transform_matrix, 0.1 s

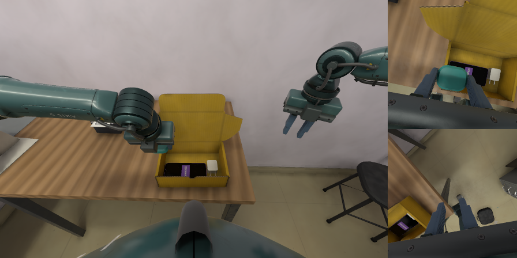R 442 -298 202, 1 0 -100, -42 -91 0, 28. L 414 105 171, 38 0 -93, -1 -100 0, 55. Base. Head 0 44. Camera 111 0 532, 72 0 -69, 0 -100 0
right matrix: 0.907 -0.421 0.006 0.442 -0.421 -0.907 0.000 -0.298 0.005 -0.003 -1.000 0.202; gripper: 0.028
left matrix: 0.925 -0.010 0.379 0.414 -0.011 -1.000 0.000 0.105 0.379 -0.004 -0.925 0.171; gripper: 0.055
base: 0.000 0.000 0.000
head: 0.000 0.768

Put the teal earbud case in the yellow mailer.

right matrix: 0.907 -0.421 0.006 0.442 -0.421 -0.907 0.001 -0.298 0.005 -0.003 -1.000 0.202
left matrix: 0.925 -0.010 0.379 0.431 -0.011 -1.000 -0.001 0.088 0.379 -0.004 -0.925 0.157; gripper: 0.045
